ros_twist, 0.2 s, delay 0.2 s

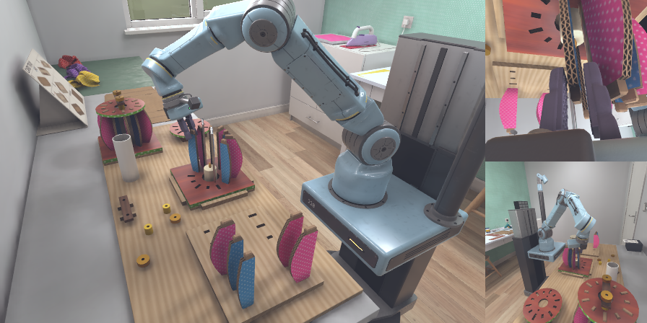R 474 -275 160, -20 32 -92, -86 -51 1, 15. Base. Camera 677 475 540, -38 -76 -53, -89 45 0

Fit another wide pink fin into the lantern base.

twist: {linear: {x: 0.032, y: 0.200, z: 0.158}, angular: {x: -0.01, y: -0.01, z: 0.53}}
gripper: {position: 0.015}
cmd_vel: {linear: {x: 0.000, y: 0.000}, angular: {z: 0.00}}
